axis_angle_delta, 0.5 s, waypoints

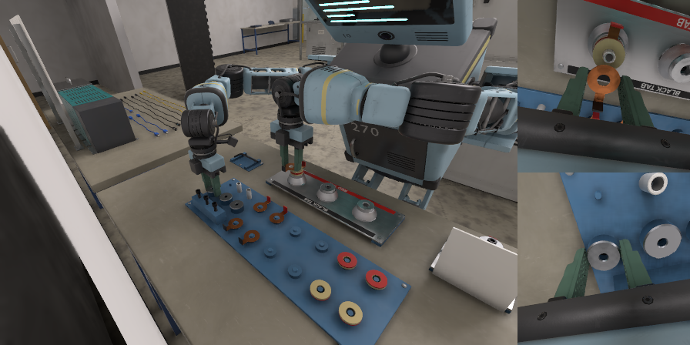R 582 -271 903, -1 -1 -100, 2 100 -1, 38. L 400 -120 963, 0 0 -100, 0 100 0, 37. Base. Camera 882 293 1347, -55 -64 -54, -72 69 -7

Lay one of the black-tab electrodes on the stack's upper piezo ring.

right position: 0.0 0.0 0.0; rotation: 0.56 -0.70 -0.45 0.1; gripper: 2.9
left position: -1.5 0.1 -0.3; rotation: 0.06 0.05 -1.00 0.5; gripper: 3.2
base: 0.0 0.0 0.0
